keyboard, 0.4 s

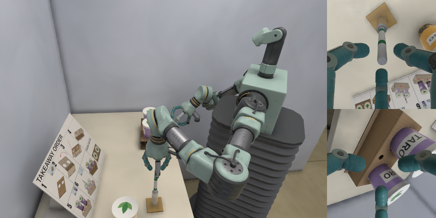R 102 732 1060, -64 76 -9, -76 -64 -6, 45, tips 0 -30 132, 26 15 133, -27 15 133. L 9 658 618, 0 100 0, 6 0 -100, 37, tips 0 26 147, 23 -13 147, -23 -13 147. Base. Camera 1677, 3 52 85, 100 -5 0

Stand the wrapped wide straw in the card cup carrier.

L> d1 f27
